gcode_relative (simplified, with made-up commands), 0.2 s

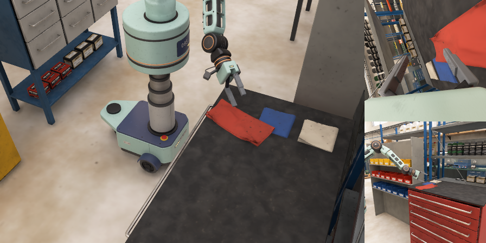R 628 -530 1119, 66 -62 -42, -38 22 -90, 77. Camera 917 -1555 2025, -32 64 -70, 90 44 -1

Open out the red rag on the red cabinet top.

G91 G1 X3.1 Y0.3 Z7.8 A2.1 B-3.3 C-7.6 S79.9
